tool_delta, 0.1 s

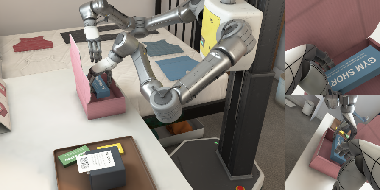R -220 660 1489, 2 100 -9, 21 -9 -97, 104, tips 7 -23 126, 25 126 126, 7 126 128, -11 126 123. L -182 699 1258, -6 99 10, 92 1 39, 54, tips 13 -15 134, 25 -86 135, 7 -86 135, -11 -86 131. Base. Camera 1578, 0 51 86, 100 -1 0

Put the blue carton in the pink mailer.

R500500500500500500499t500500500i500500500m500500500 L498500546500501500485t499482497i499510498m499505500r500503500 B500500500
